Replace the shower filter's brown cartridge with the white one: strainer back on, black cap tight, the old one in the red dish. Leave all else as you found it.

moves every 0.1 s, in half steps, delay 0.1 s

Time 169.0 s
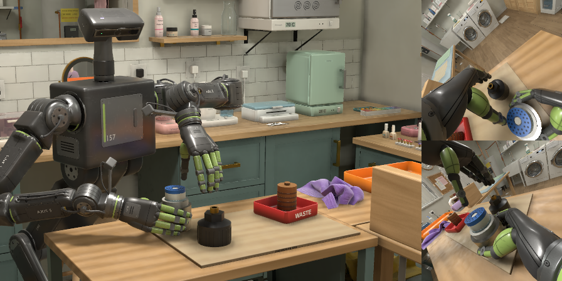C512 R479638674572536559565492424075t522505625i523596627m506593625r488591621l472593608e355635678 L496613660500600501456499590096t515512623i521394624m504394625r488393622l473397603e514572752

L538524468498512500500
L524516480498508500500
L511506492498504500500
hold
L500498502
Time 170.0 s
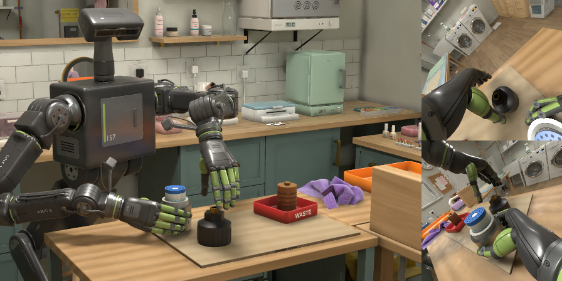C512 R479638674572536559565492424075t522505625i523596627m506593625r488591621l472593608e355635678 L505622651500600500465500594096t515510624i521397625m504397625r488397622l472401605e511579749

L500570502
L500560502
L500540502e500514500
L500520502e500504502
hold
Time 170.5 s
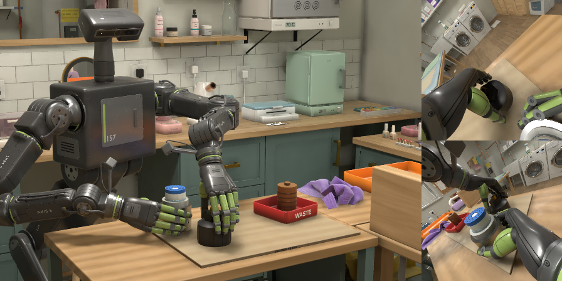C512 R479638674572536559565492424075t522505625i523596627m506593625r488591621l472593608e355635678 L504635651500600500465500594096t515509624i521397625m504397625r488397622l472401605e512586749

hold
hold
L502500502t500492501i500506500m500506500r500505500l500506503
Lt500486501i500512500m500512500r500511500l500512504
L500500502t500487500i500512500m500512500r500511500l500512503
Lt500490500i500511500m500512500r500510499l500506501
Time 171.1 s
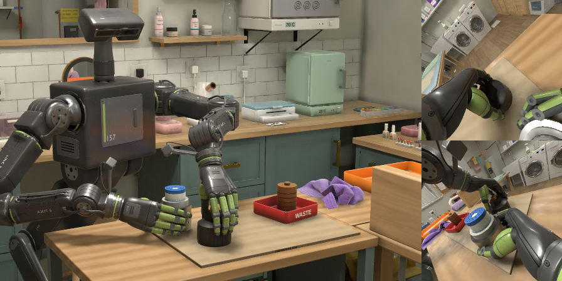C512 R479638674572536559565492424075t522505625i523596627m506593625r488591621l472593608e355635678 L505636651500600500465500594076t516499625i521407625m504407625r488406622l473414610e512586749

Lt500496501i500502501m500501500l499495499
Rt496548490i498477502 Lt500480501i500508501m500503500
Lt501465497i500514500m501505499
L502498502t501462496i500518500m501509499r500503500l500497499
L502490502i499520499m501511499r500506500l500499500
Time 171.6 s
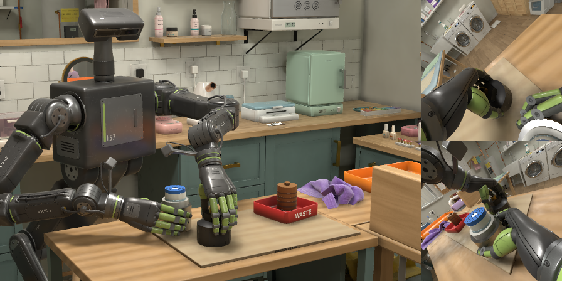C512 R479638674572536559565492424075t522505625i522596627m506593625r488591621l472593608e355635678 L504636651500600500465500594073t516496625i521408626m504406625r488410621l472411609e512586749

L500478502i499521499m500513499
L495458505r500507500
L490442511500496500500
L483428519500492500500
L471420528500490500500
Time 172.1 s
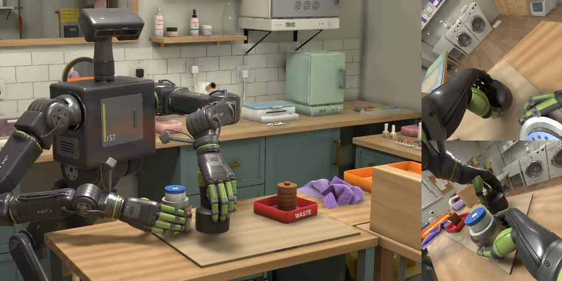C512 R479638674572536559565492424075t522504625i522596627m506593625r488591621l472593608e355635678 L502624653500600500462500593073t516496625i521408625m503407625r487412621l472411609e513580751

L462418536500488500500e506446513
L454424543500486500500e502444511
L447438550502484500500e500450512
L443454553502484500500
L443474553502486500500
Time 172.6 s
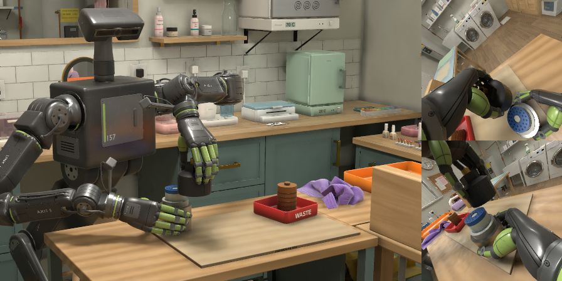C512 R479638674572536559565492424075t522505625i522596627m506593625r488591621l472593608e355635678 L489606665501600500450501587073t516496625i521408625m503407625r487412621l472411609e514566754

L447488550500488502500e497474506
L461496538500492502500e495466507
L476500524502494500500e491474503
L488500512t499465495m501512499r501506500
hold
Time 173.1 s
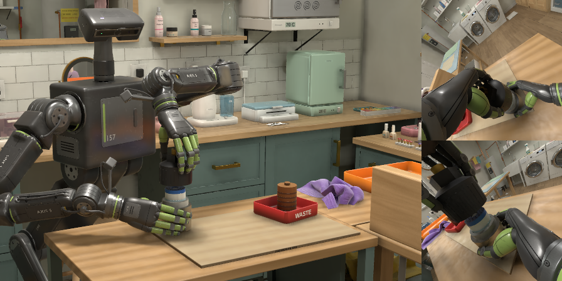C512 R479638674572536559565492424075t522505625i522596627m506593625r488591621l472593608e355635678 L480605674500600500443500582073t516496625i521408625m503407625r487412621l472411609e513560755

hold
hold
L502506500
L502514500
L502524502
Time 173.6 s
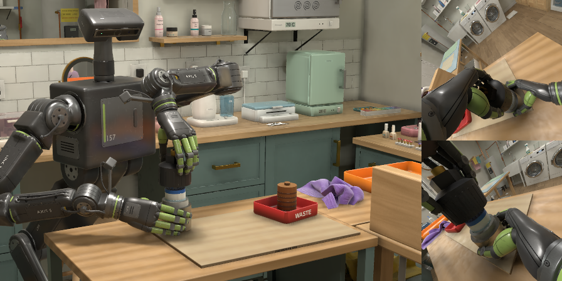C512 R479638674572536559565492424075t522505625i522596627m506593625r488591621l472593608e355635678 L480606674500600500444500583073t515496625i521409625m504407625r487412621l472411609e513561755

L502534502
L502536502
L502532502
L502526502
L500518500
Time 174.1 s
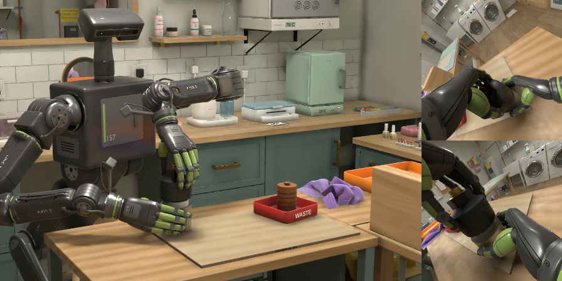C512 R479638674572536559565492424075t522505625i522596627m506593625r488591621l472593608e355635678 L480615674500600500444500583073t515496625i521409625m504407625r487412621l472411609e514565755

L500512502
L502506502500504500500
L502504502500528500500e518506515
L501504504500554500500
L501504506500576500500
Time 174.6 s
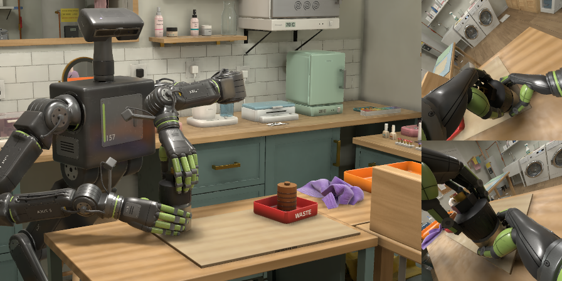C512 R479638674572537558565492424075t522505625i522596627m506593625r488591621l472593608e355635678 L480617674500600500456500590073t515496625i521409625m504408625r487412621l472411609e516567756

L501504504500586500500e537528534
L501504504500558500500
L502504502500522502500
hold
L502502500500502500500
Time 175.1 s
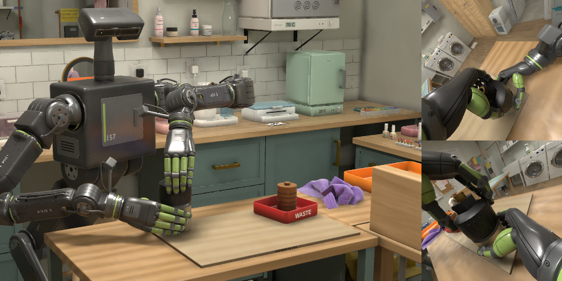C512 R479638674573536558565492424075t522505625i522596627m506593625r488591621l472593608e355634678 L480617674500600500502500600073t516497625i521409625m504408625r487412621l472411609e523572762

hold
hold
L502502502500516500500t499471498i499515500m501508500r501505500
L502500502500530500500t500489500i500506500m500503500r500502500
L502500502500530502500t500501500i500499500m500499500r500499500l500499500
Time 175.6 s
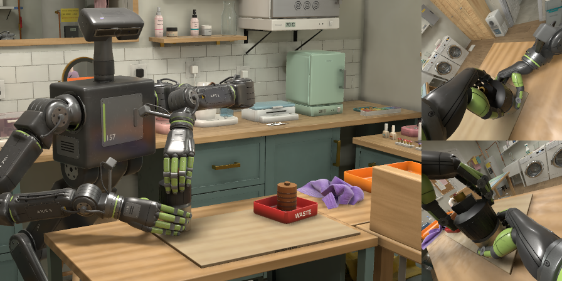C512 R479638674573536558565492424075t522505625i522596627m506593625r488591621l472593608e355634678 L480617675501600500514500599074t516497625i521409625m504407625r488412621l472411609e524574763

L504500501498524502500t500503500i500497500m500497500r500497500l500497499
L519492493485514504500t499504500i500495500m500495500r500495500l500495498
L537482482472506508500t499511499i500488499m500489500r500484500l500489495
L538478464466502509500t498510498i500490499m500491500l500489495
L527482450468498509500t498508498i500494500r500491500l500492496e504522503
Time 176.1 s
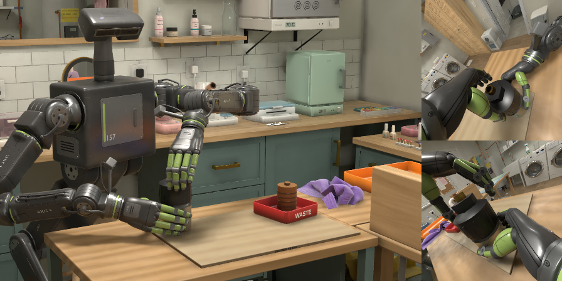C512 R479638674572537558565492424075t522505625i522596627m506593625r488591621l472593608e355634678 L485614669495598483525517595096t516511623i521397625m503397625r487398622l473402605e528580767

L511490435481492505500t499502499l499495498
L496496426492488501500t500496501
L466498434498486500500t504493502
L443498454500484502500t508493503
L427500488500484502500t513496502
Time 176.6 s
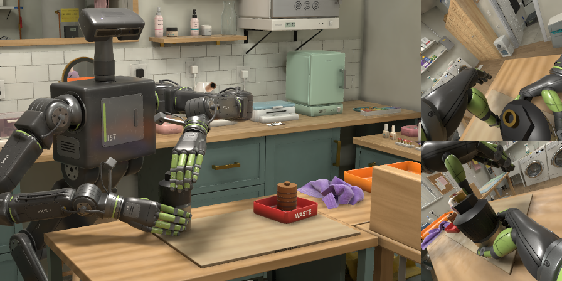C512 R479638674573536558565492424075t522504625i522596627m506592625r488591621l472593608e355634679 L483613652496597474516526595096t504506623i521396625m503396625r487396622l472399604e520581757

Rt497548489r500496501 L427500522500482500500t516501501
L449502552502482500500t515508499e505482507
L476502571502482500500t509512498
Rr500493500 L512502575502482500500t502511498
L542502568500484500500t498506499
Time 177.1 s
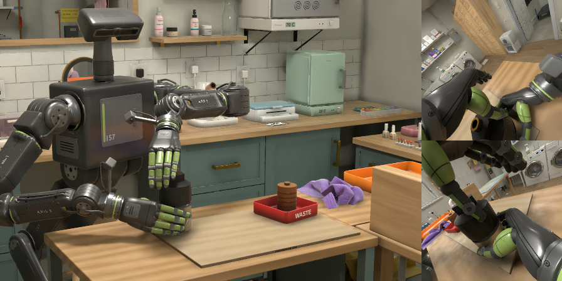C512 R479638674573536558565492424075t522504625i522596627m506592625r488591622l472593608e355635679 L471613662499596474503526596093t525504624i521396625m503396625r487396622l472399604e520578757

L567502546502486500500t495502500
L582502518502484500500t493499500e528498539
L582504483502484498500t491495501e510498514
Rt494547490i499476502m499484499r500495500 L571504453500484498500t488492502e492500489
L542506430498484498500t487490502e470502459
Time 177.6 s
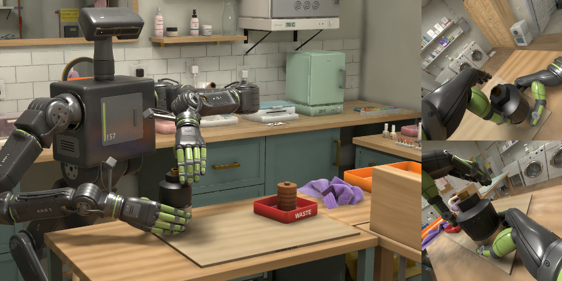C512 R479638674573536558564492424075t525506625i520598626m505593625r487591622l472593608e355634678 L491613666503597475487525596096t517514622i521396625m503396625r487396622l472398604e527577766

L505508422498484500500t494491501e455504442
R501514504 L466502436498484500500
L442500458498484500500t506499501
L430500493498484500500t510502501
L431500525498484500500t512506501
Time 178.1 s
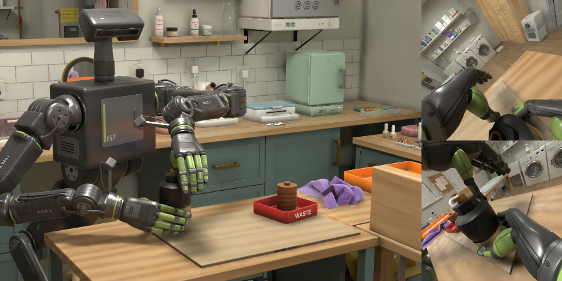C512 R479638674573536558565492424075t522504625i522596627m505592625r488591621l472593608e355635679 L485614652507597475476526594087t507498624i521396625m503396625r487396622l472398604e517577754

L450502555500482500500t510510500e498488500
L477504575502482500500t505512499e514486514
L515502580502484500500e531490532
L547502571502484500500t493507498e541496543
L573502547500484498500e540500543
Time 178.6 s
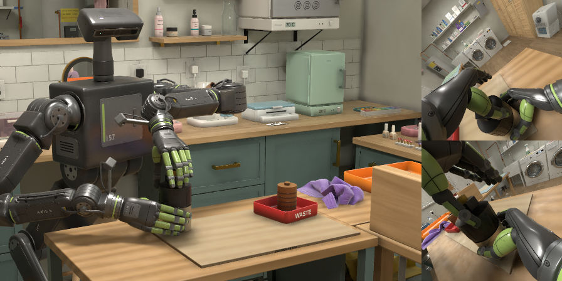C512 R479638674573536558565492424075t522505625i522596627m505593625r488591621l472593608e355635679 L478614667509597476462526589095t529506624i521396625m503396625r487396622l472398604e518575755

Rt494547489r501495500 L586504516500484498500t488497501e529504533
L586504480500484498500t486494501e510502512
L571506451500484498500t486490502
L535504433498484498500t496490502
L500502429498484498500t503494502
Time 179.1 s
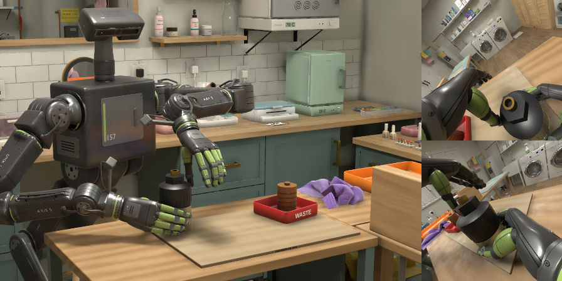C512 R479638674573537558565492424075t521505625i522596627m505593625r488592621l472593608e355634679 L498615663513597478449525582096t505508622i521396625m503396625r487396622l472398604e521576759

L465500442498484498500t507497501
L441500464498484500500t510501501
L429500498500482502500t512505500e450492461
L432502529500482500500t511509500e465488476
L449504561500484500500t506512499e491490494
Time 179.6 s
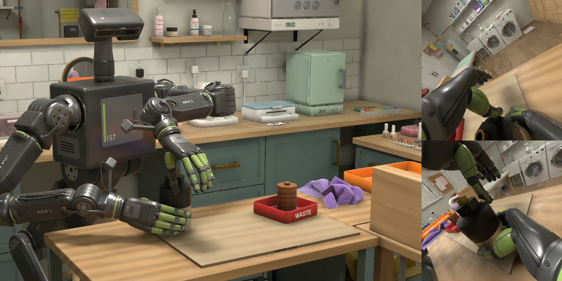C512 R479638674573536559565492424075t522505625i522596627m505592625r488591621l472593608e355635679 L484615656516597480438526574083t521494625i521396625m504396625r487396622l472398604e507575747

L473504577502486500500t499511499
L486510571513490508500t494509499
L487514553521496518500
L500514536525500522500t490502499e516500513
L512512526525502522500t494503500e516486515
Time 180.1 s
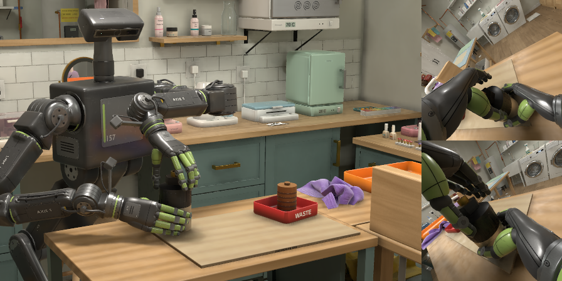C512 R479638674573536558565492424075t521505625i522596627m505593625r488591621l472593608e355635679 L479617671508599490431513571095t520506624i521396625m504396625r487396622l472398604e510575749

L512504514516500515500t496504500e509486510
L505500505
hold
hold
L500500500t500492501i500507501m500506501r500506500l500505503
L500502498t500486500i500514500m500513500r500512500l501510505
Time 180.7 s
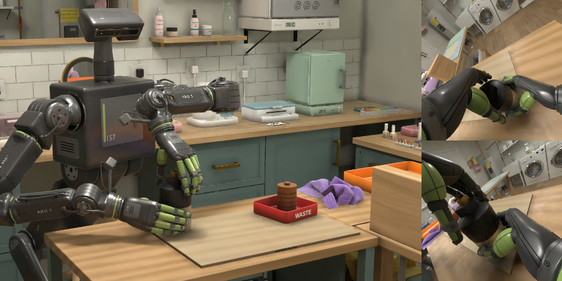C512 R479638674573536558565492424075t521505625i522596627m505593625r488591621l472593608e355635679 L480619674500600500430500572096t515509624i521396625m504396625r487396622l472398604e512573751

Lt500487500i500513500r500512500l501511504
Lt500490500i500510500m500511500r500512500l500511503
Lt500492501i500504501m501502500r500505500l500503501
Lt501472499i500513501m501506500l500499500
Lt503454493i499523499m501511499r500505500
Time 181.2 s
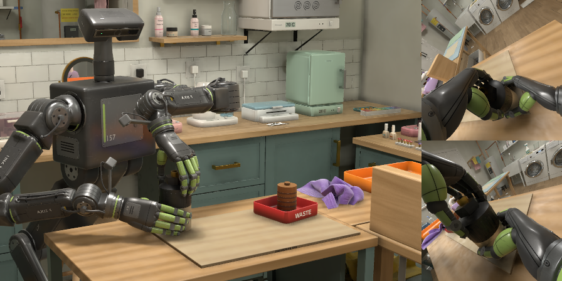C512 R479638674573536558565492424075t521505625i522596627m505593625r488591621l472593608e355635679 L480619673500600500430500572077t515499624i521408626m504407625r487412622l472412609e512573751

L500500502500504500500t503449489i499527498m500514499r500507500
L502500500500522500500t503449489i499528498m500515499
L502498502500542500500i500529498r501507500l500501500
L502498502498552500500
L500500502498554500500t499450488m502515498
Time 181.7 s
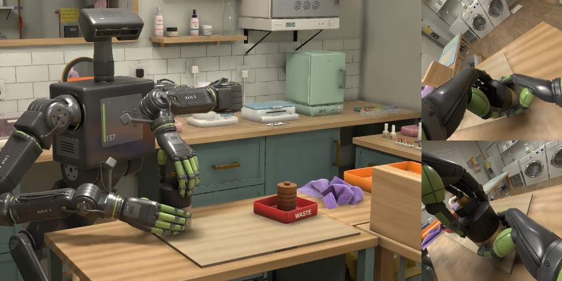C512 R479638674573536558565492424075t522505625i522596627m505593625r488591621l472593608e355635679 L480619674500600500446500584073t519496625i520408625m503407625r487413622l473411609e517575755

L498500502500556500500e526506527
L498498502500554502500t496450488
L498498502498540502500
L496498501498528502500t493450488r502504499
R500498502500500500500m500484498r500496501 L500498502500498500500t489451488i501531498r502501500
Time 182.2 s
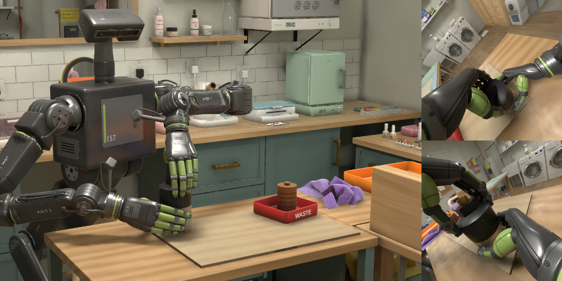C512 R479638674573537557564492424074t522505625i522596627m505592625r488591621l472593608e355636679 L481619674500600500484500599073t524495625i520407625m502408625r487415622l473412609e522577760

hold
Lt488451488r502504500
Rr501493500 Li500530498m502516499r502507499
hold
Lt489451488
R500502502500496502500r501496500 L502498502500510500500
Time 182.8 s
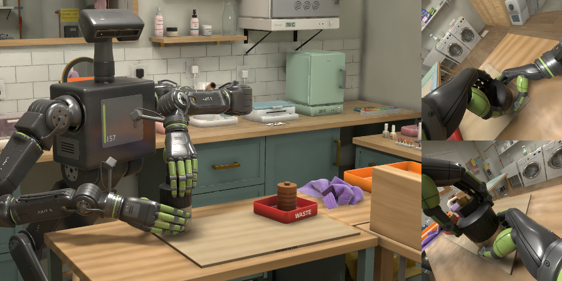C512 R479638674574536557563492423074t521505625i521596627m505592625r487591622l472593608e355637680 L480619674500600500480500598073t520495625i521408626m503407625r487413622l473412609e522577760

R500504502 L502498502500518500500
R499508504499494504500 L502498502500522500500t488451488
R499512506499492504500 L502498502498522500500
R500498502500500500500 L500498502500496500500t486451487m503516498r502506500
Rr500497501
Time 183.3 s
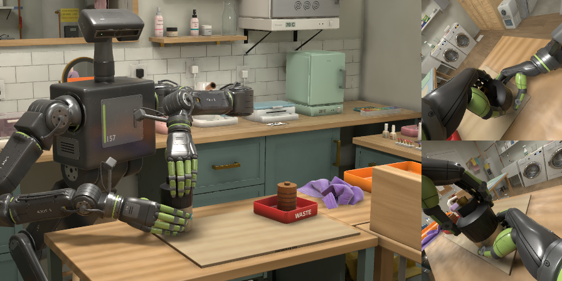C512 R479638673573537557564492423073t521506625i521596627m505592625r488591621l472593608e355635679 L481619674500600500491500600073t520495625i520408625m503407625r487413621l473412609e523578761

R501498504
L501498504500506500500
Rr501493500 L501498504
Rt496536494i500484502m500488499r500495500 L501498504500504500500t496463494i500522499m502513499r502506500
R499498504t498512500i500494501m500496500r500499500 L502496502500494500500t496487500i500507501m501504500r501502500
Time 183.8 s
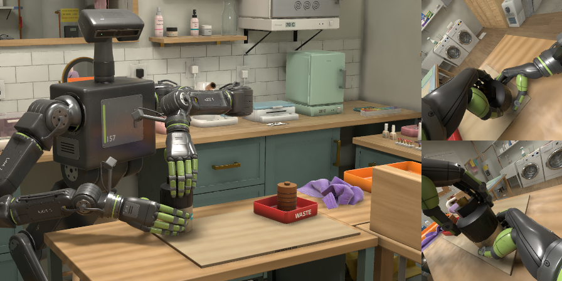C512 R480638673575536555562492422073t520505625i521595627m504592625r487591622l472593608e355637681 L480619674500600500484500599074t514496624i521408626m504406625r487411622l473412609e522578760

R498498502t500499500i500501500m500501500r500502500l500501500 L502496502500484500500t500501500i500499500m500499500r500499500l500499500
R499498504t500497500i500503500m500503500r500504500l500503499 L499496504500484500500t500503500i499497500m499497500r499497500l500497499
Rt500496499i500503499m500505500r500506500l500505498 L499496504500490500500t500504500i499495500m499495500r499495500l500495499
Rt498481497i500504499m500514500r500511500l500508496 L499496504t501517497i499491499m500488500r500486500l500486494
Rt496482497i500505498m500511500l500508496 L499494504t501515497i500492499m500490500l499487494
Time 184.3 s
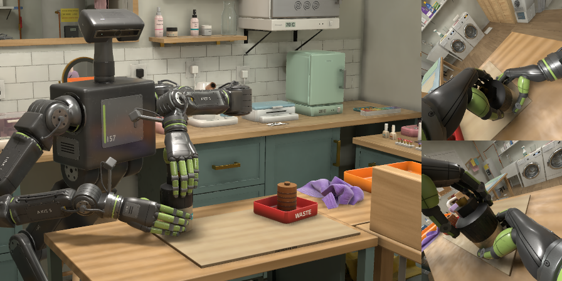C512 R479638673574536556563492423083t520500625i521600626m504597625r487596622l472597606e355636679 L481619674499600500473500596084t514501624i521403626m504401625r487407622l473407608e521577759

R494496501t496489498i500506498r500508500l500507496 L499488504500500500500t501509499i500493499m500494500
R483492491500498500500t497500500i500506498r500505500 L499476504m500499500r500495500
R469488477500496502500 L498460502r500497500
R457484467500494502500i500501500l499502499 L498444502t500499501
R446474459502496502500e457444489 L497428504e488456498
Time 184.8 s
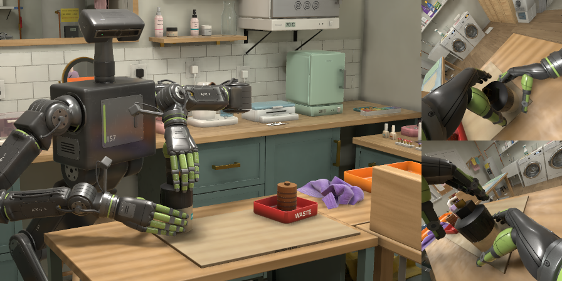C512 R474636669572537558565493424096t516487623i521608624m504606625r487607622l473603603e349626675 L480612674499600500473500596096t515513623i521394624m504393625r487393622l472397603e520573759

R443466454502496502500 L497420504
R450464461 L497424504500500500500
R459466469 L499436504
R471474479 L499454504
R482482487 L499470504
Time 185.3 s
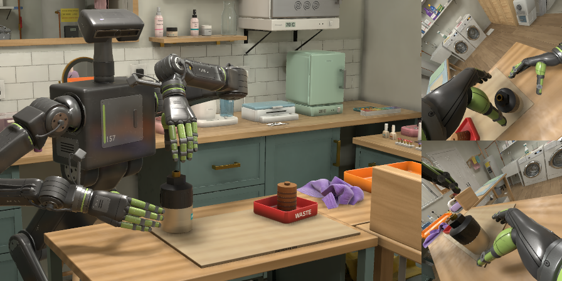C512 R462629659571538560567494426096t516487623i521606624m504606625r487607622l472605602e342620676 L480595674499600501473499596096t515513623i521394624m504393625r487393622l472397603e518564759

R491490494 L500484502
hold
hold
hold
L501498504
hold
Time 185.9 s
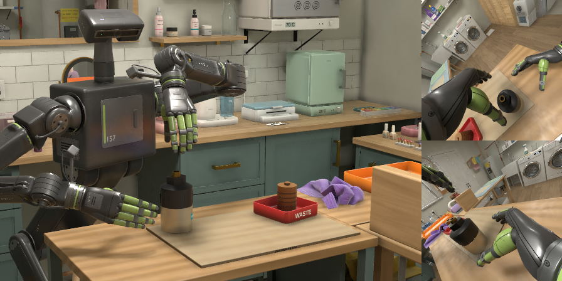C512 R459627656571538560567494426096t516487623i521606624m504606625r487607622l472605602e340619677 L480591674499600501473499596096t515513623i521394624m504393625r487393622l472397603e517562758

hold
hold
hold
hold
hold
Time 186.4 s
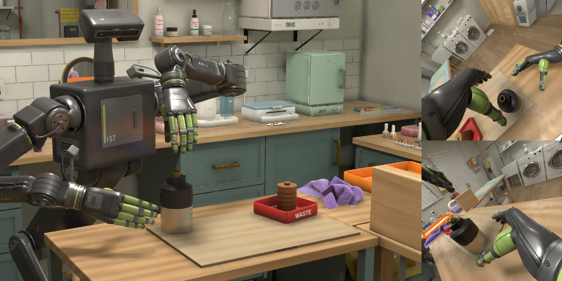C512 R459627656571538560567494426096t516487623i521606624m504606625r487607622l472605602e340619677 L480591674499600501473499596096t515513623i521394624m504393625r487393622l472397603e517562759

hold
hold
hold
hold
hold
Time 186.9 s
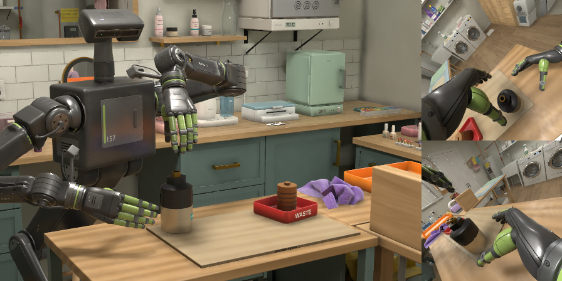C512 R459627656571538560567494426096t516487623i521606624m504606625r487607622l472605602e340619677 L480591674499600501473499596096t515513623i521394624m504393625r487393622l472397603e517562759

done
